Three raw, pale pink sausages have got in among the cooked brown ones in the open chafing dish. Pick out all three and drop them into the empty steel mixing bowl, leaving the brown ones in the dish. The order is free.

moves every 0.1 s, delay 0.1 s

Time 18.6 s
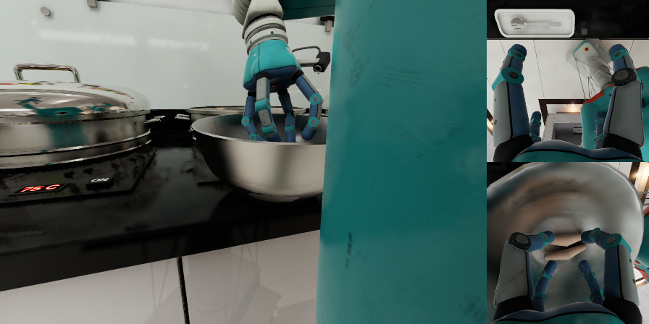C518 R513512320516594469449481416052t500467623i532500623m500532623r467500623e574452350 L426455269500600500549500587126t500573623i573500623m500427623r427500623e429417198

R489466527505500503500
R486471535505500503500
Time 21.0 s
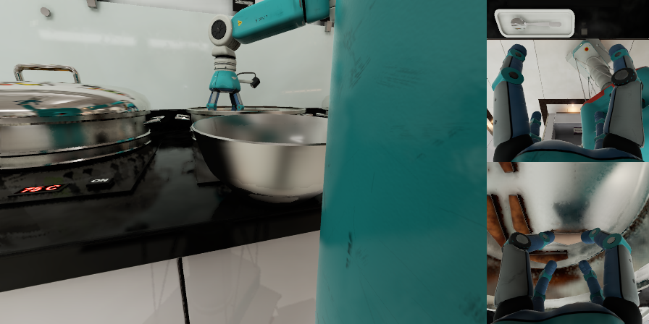C518 R485517392496600497451495413052t500467623i532500623m500532623r467500623e550452359 L426455269500600500549500587126t500573623i573500623m500427623r427500623e428417198

R500517498e495501501
R501511499t500504500i496500500r505500500
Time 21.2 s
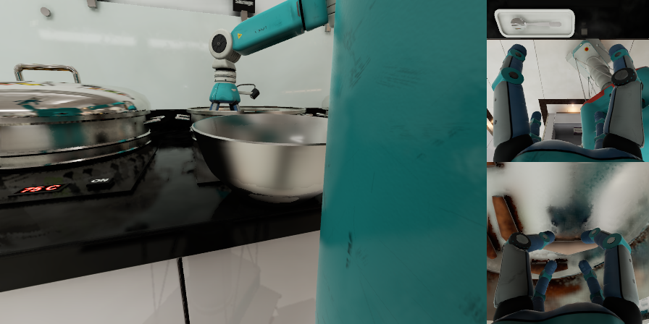C518 R485523391495600496451494413050t500468623i532500623m500532623r468500623e549454359 L426455269500600500549500587126t500573623i573500623m500427623r427500623e428417198

R500504500i496500499m500495498r505500498
Rt500506499i491500498m500490497r510500497
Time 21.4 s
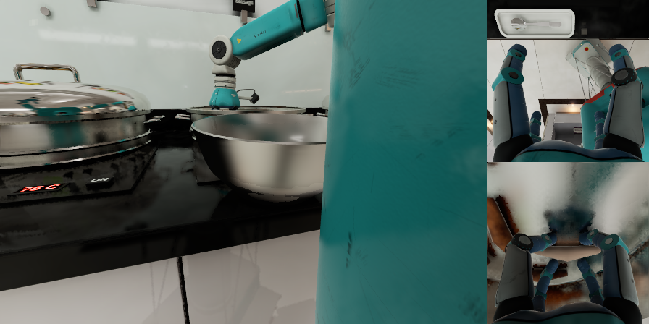C518 R485526391495600496451494413044t500471623i529500623m500528623r471500623e548453359 L426455269500600500549500587126t500573623i573500623m500427623r427500623e428417199

Rt500501500i498500500m500497500r502500500
Rt500504499i495500499m500494499r505500499
